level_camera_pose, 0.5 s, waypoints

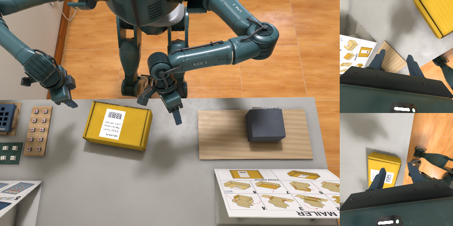R -376 792 333, 0 100 2, -28 -1 96, 60. L -20 803 265, 17 91 -38, -38 42 82, 60. Base. Camera 985, -4 95 32, 100 4 0
R406698333500600502472499596060 L495701316517591462462542582060 B500500500

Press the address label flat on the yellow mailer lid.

R402696334500600500467500594060
